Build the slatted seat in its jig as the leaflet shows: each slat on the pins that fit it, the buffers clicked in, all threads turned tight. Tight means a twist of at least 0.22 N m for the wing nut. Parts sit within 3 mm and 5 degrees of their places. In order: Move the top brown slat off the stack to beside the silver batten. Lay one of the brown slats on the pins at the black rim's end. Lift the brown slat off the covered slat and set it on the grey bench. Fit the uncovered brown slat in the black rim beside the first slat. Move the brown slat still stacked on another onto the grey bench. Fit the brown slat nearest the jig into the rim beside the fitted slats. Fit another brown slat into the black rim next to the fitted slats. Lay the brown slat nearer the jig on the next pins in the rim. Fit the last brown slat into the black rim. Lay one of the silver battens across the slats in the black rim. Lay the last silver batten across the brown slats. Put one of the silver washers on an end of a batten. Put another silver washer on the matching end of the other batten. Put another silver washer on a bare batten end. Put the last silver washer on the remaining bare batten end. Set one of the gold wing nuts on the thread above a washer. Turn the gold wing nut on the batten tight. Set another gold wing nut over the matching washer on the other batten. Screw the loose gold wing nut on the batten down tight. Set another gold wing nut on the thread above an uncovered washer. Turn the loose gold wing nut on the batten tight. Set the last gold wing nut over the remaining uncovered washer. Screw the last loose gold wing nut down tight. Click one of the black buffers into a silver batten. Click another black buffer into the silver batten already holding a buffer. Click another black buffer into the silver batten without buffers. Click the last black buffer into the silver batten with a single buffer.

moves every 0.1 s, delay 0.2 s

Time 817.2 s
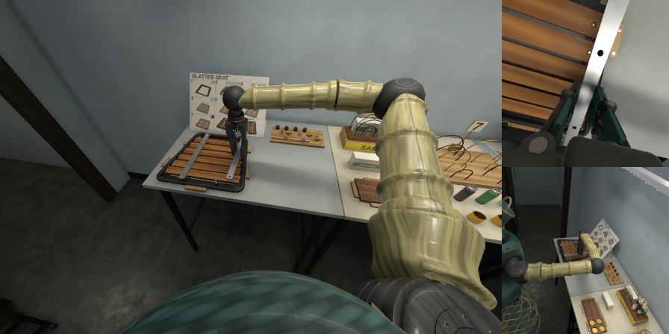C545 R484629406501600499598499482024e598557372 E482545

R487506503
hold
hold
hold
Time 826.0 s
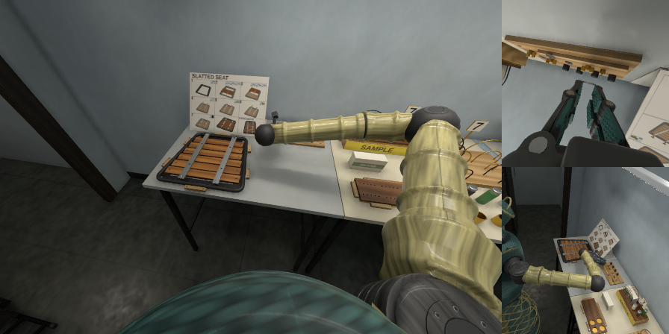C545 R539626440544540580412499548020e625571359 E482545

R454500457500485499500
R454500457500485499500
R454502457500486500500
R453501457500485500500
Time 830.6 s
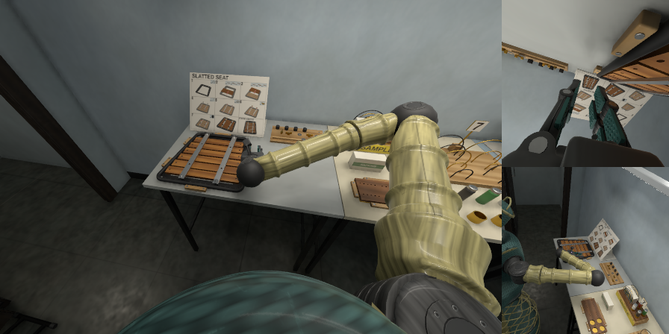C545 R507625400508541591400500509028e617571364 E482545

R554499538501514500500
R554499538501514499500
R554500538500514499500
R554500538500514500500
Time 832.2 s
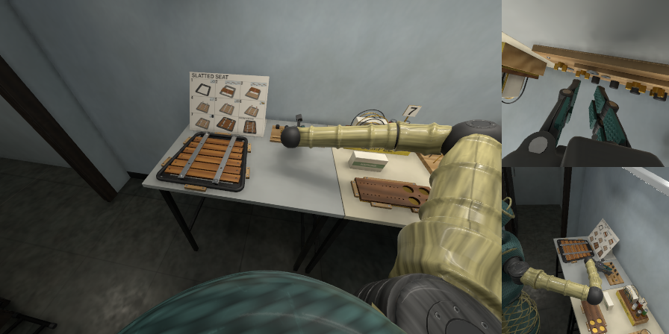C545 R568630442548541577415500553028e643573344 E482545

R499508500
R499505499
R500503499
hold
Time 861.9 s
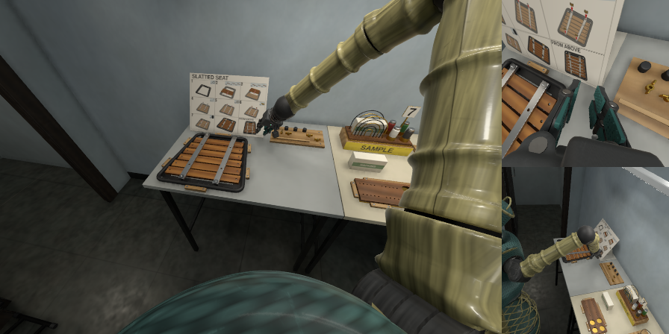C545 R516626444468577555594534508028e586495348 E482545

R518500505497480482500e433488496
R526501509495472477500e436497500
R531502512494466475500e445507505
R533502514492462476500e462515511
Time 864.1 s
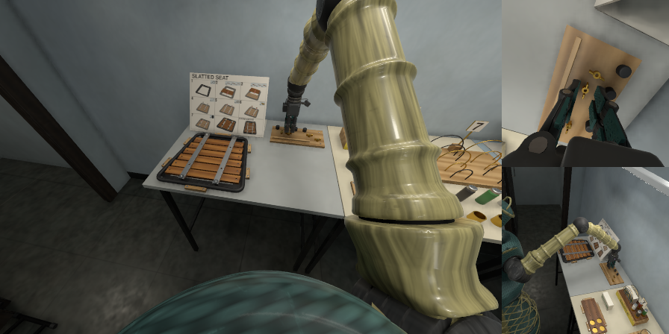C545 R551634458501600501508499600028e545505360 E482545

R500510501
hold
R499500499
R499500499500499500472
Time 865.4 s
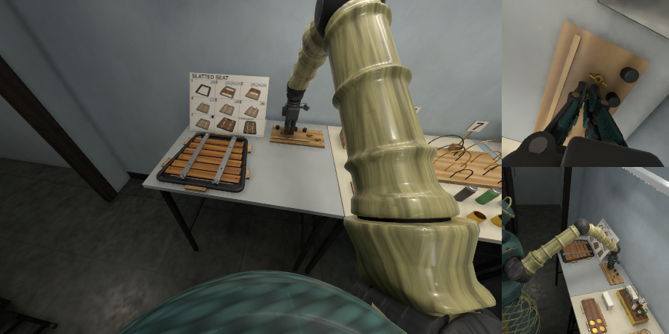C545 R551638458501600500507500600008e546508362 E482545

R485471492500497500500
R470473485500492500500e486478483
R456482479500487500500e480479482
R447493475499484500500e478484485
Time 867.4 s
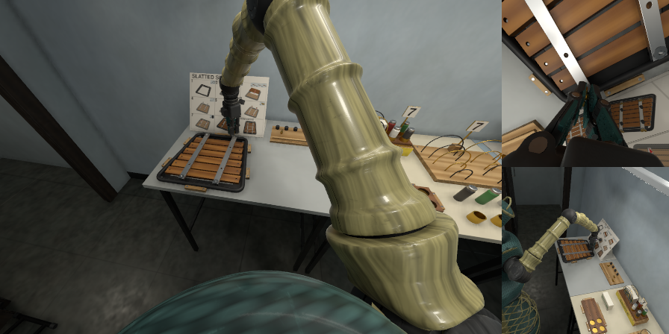C545 R478630446500600500444500583008e514504353 E482545

hold
hold
R500505500
R500511500
R500512500
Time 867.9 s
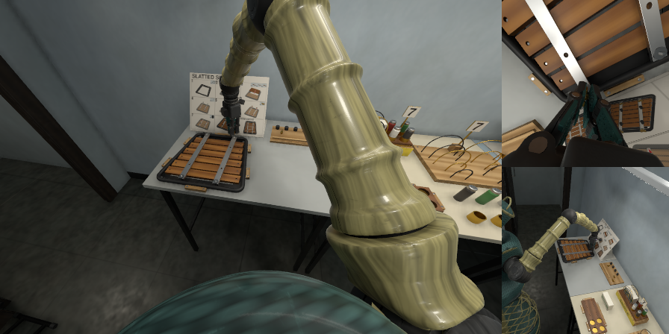C545 R478630446500600500443500582008e514504353 E482545

R500508500
R500505499
R500504499
hold
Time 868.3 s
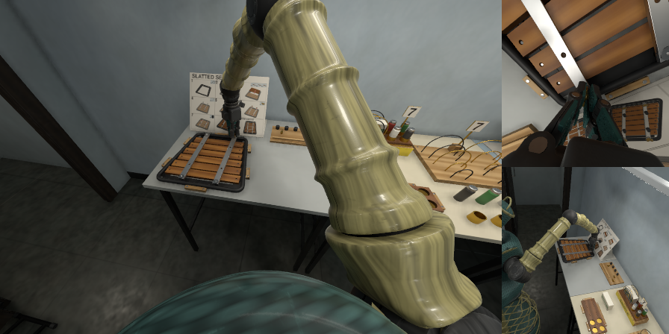C545 R478635446500600500443500582008e513507355 E482545

hold
R500501499500522500500
R500501499500544500500e474502490
R499501499500551500500
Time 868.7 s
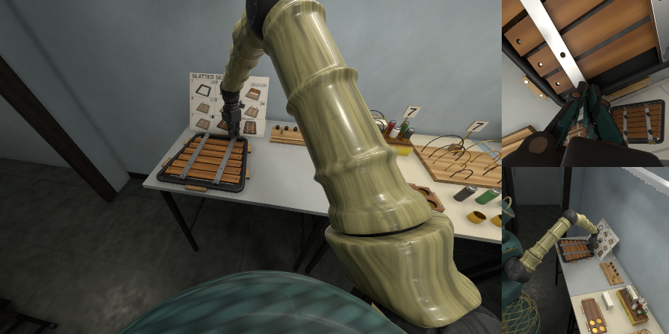C545 R479635446500600500443500582008e513507355 E482545

R499501500500548500534
R500501500500531500500
hold
hold
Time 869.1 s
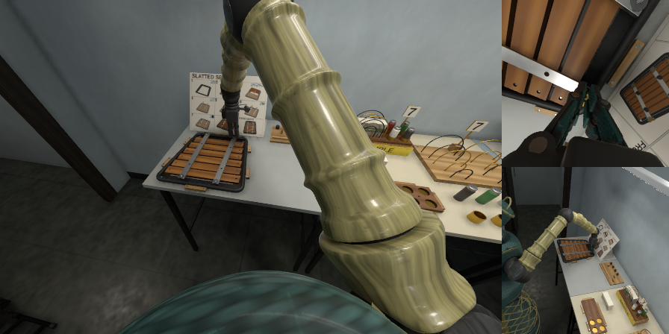C545 R479635446500600500508500600009e503508351 E482545

hold
hold
hold
R502494499496500479500e471518497
R504489498492500457500e453541500
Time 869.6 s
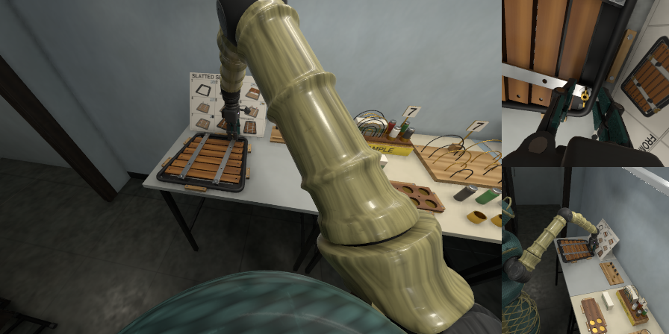C545 R479636446500600500518500598042e501508350 E482545

R500490499491500450500e454559507
R502493500492501452500e466569514
R510496494495501467500e488541511
R514498484e509499506
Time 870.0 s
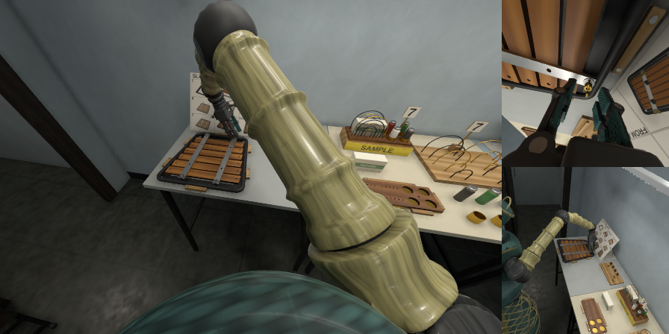C545 R480632446546588491518500598042e488523351 E482545

R510496477e511478497
R500498474500499499500e506479494
R487501479e504488497
R479501487e499499499
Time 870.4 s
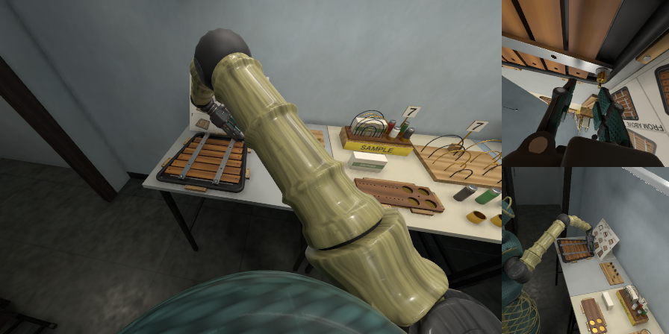C545 R484631440569571488518499598042e487528354 E482545

R477501499
R478502510
R487502520
R498502525
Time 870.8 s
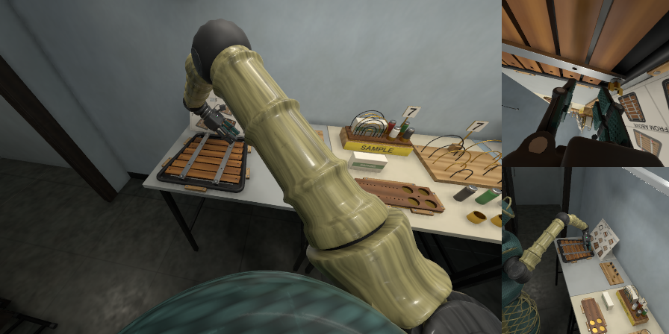C545 R477631435570570488518499598042e486526353 E482545

R511500521
R520500513
R524501501
R523501489
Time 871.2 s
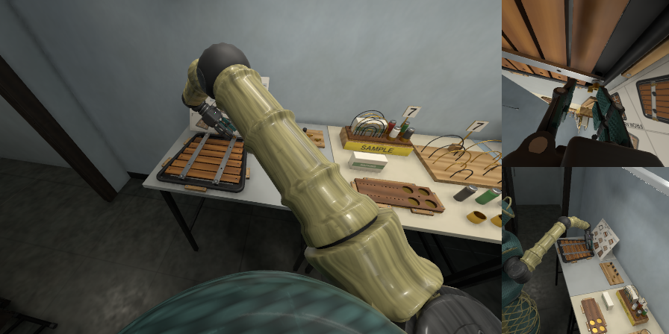C545 R475631443570570487518500598041e487535357 E482545

R515501480
R504500476
R490500479
R479500486
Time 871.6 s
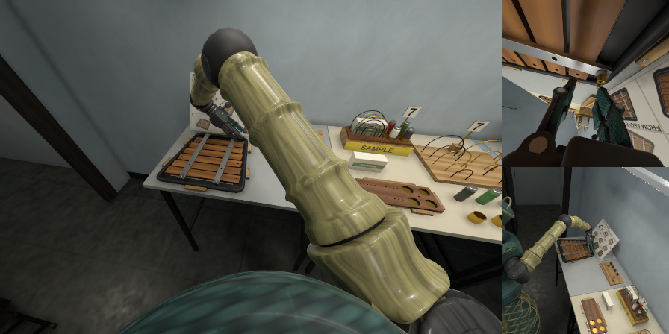C545 R484632440570571488518499598041e490528355 E482545

R475500499
R477501511
R486502519
R498502524
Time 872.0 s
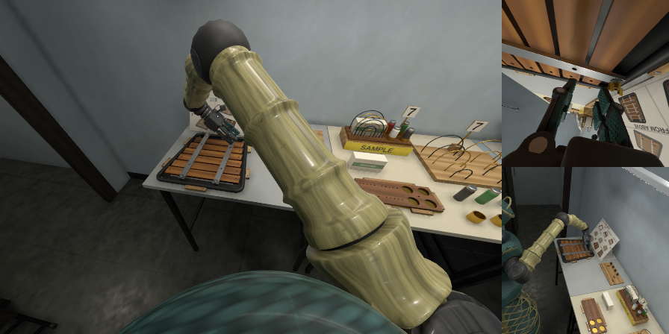C545 R477631435570570488518499598042e486527353 E482545

R511500521
R521500513
R524500501
R522501489
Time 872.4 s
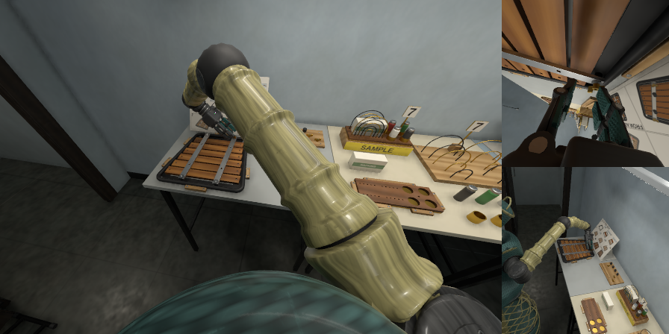C545 R475632443570570487518500598041e487535357 E482545

R513501480
R503500475e501479491
R490499479
R480500486
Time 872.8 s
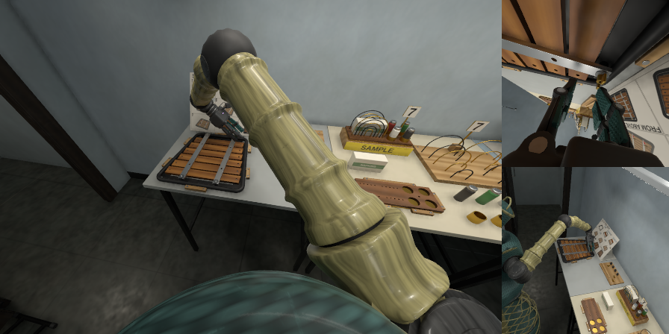C545 R484632440570571488518499598041e489528355 E482545

R475501499
R477501510
R487502520
R499501525
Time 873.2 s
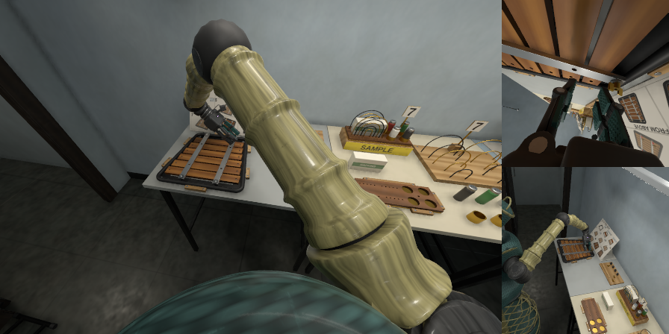C545 R477631435570570488518499598042e486527353 E482545

R511500521
R521500513
R524500501
R523501489
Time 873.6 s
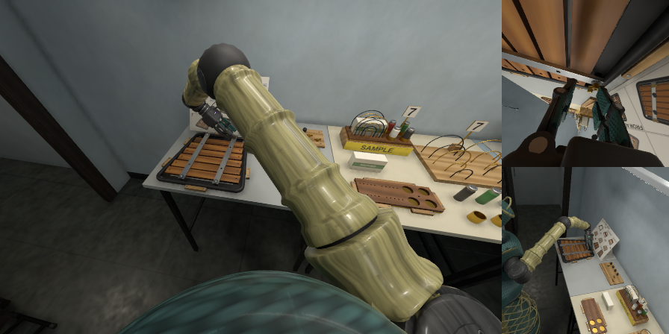C545 R475632443570571487518500598041e487536357 E482545

R514501480
R503500476
R490499479500501500500
R480500486
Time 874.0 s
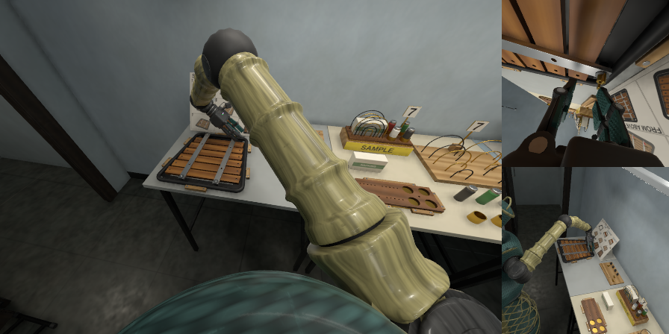C545 R484632440570571488518499598042e490528356 E482545

R476501499
R476501510
R486502519
R498501524
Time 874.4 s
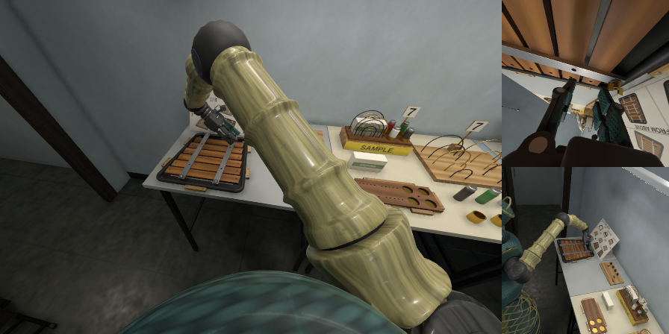C545 R477631435570571488518499598042e486527353 E482545

R512500521
R521500514
R524501501
R522502490
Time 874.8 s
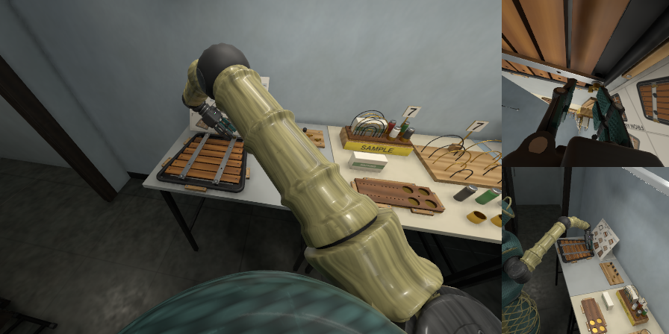C545 R475632443570571487519500598041e487535357 E482545

R509501496
R495501509500500501500
R491504513502500515500
R496505506505500532500
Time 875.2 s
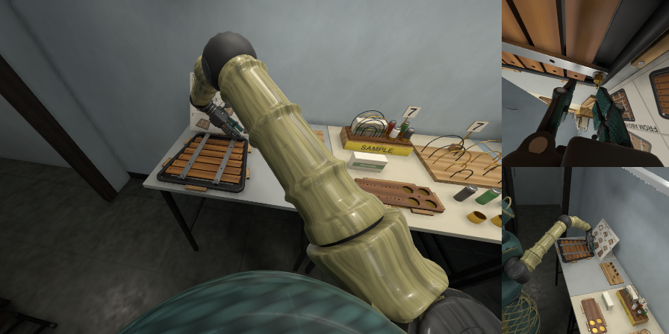C545 R482632443569571488518499598041e490531357 E482545

R499502500508500543500
R495504498509500546500e571445500
R493506500508500540460e557460497
R495503500505500523460e533480498
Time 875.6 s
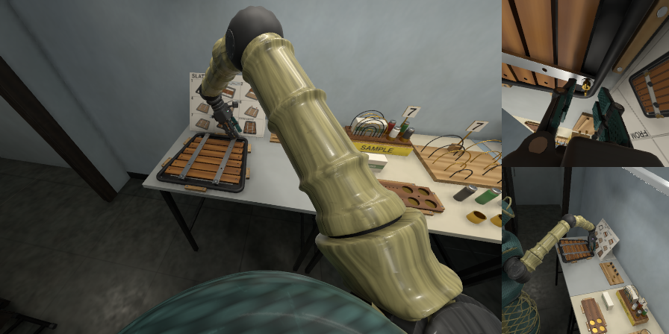C545 R480634446537593493518500598042e507518360 E482545

R499499499502500509460e514493500
R499499499500500502470
R501499500
hold
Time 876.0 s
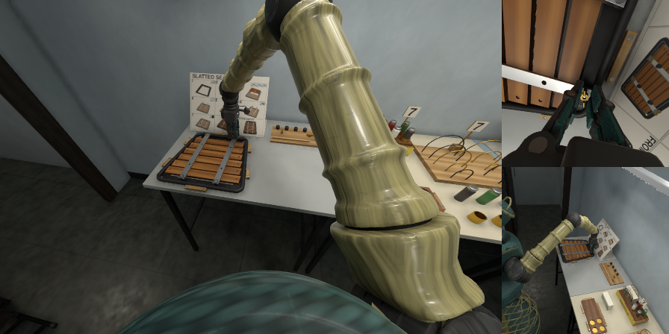C545 R478636446501600501518499598011e522508358 E482545

hold
hold
R499499500500524500500
R499499500500547501500
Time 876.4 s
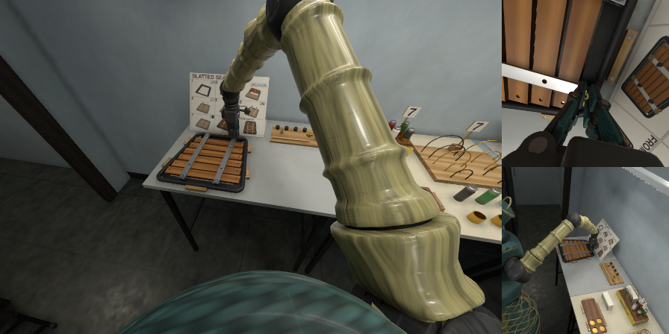C545 R479636446501600500518500598008e522508358 E482545

R499499500501555500500
R500499500501555499500
R500499500500555500500
R500499500500555500500
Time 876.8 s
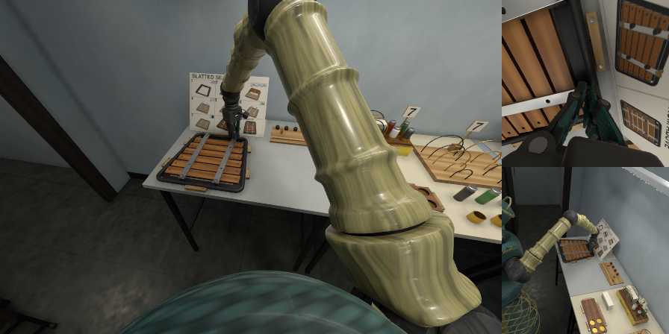C545 R478636446500600500574500567008e514507355 E482545

R500499500500556499500
R500499500500553499500
R500499500500539499500
R500498500500524499500
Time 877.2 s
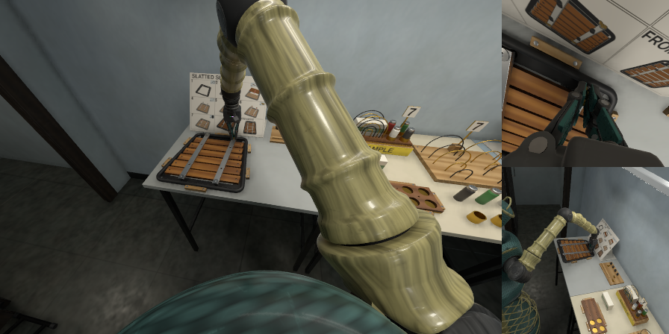C545 R479636446500600500600500490008e501508350 E482545

R500498500500514500500
R500498500500509500500
R500498500500507500500
R500498500500507500500
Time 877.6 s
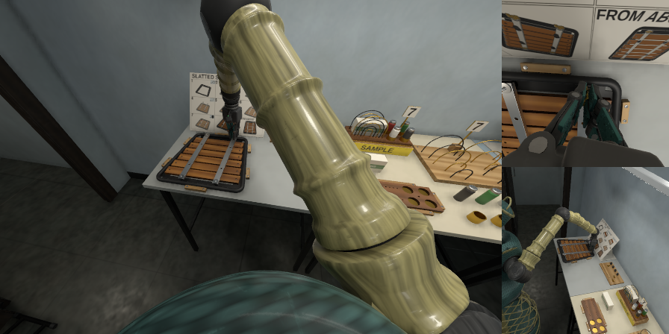C545 R479636446500600500591500459008e495510348 E482545

R500498500500507500500
R500498500500507500500
R500498500500507500500
R500498500500507500500
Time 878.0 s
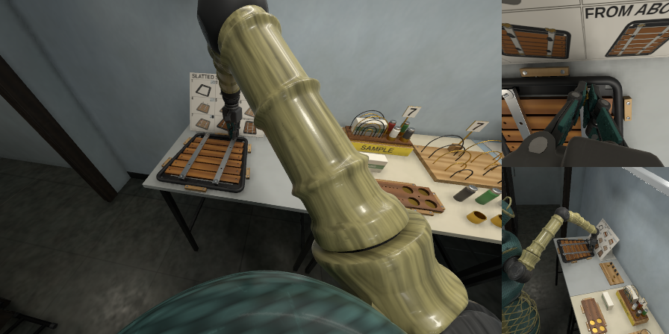C545 R479636446500600500587500451008e494510348 E482545

R500498500500507500500
R500499500500498500500
hold
hold
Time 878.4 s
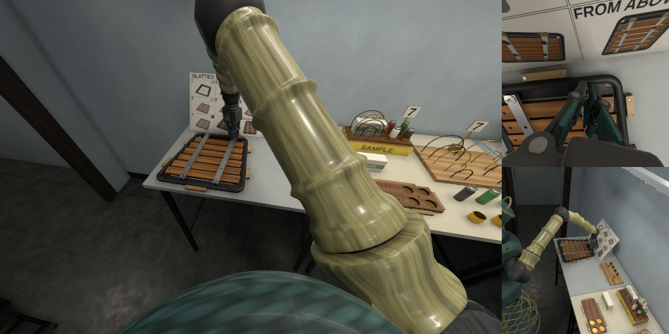C545 R479636446500600500583500445008e492511347 E482545

hold
hold
R500499500500500500515
hold
hold
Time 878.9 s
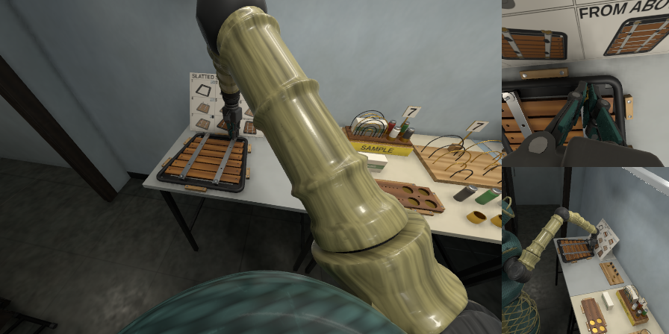C545 R479636446500600500585500448007e493511348 E482545

hold
R500498499
R500493499
R507487498
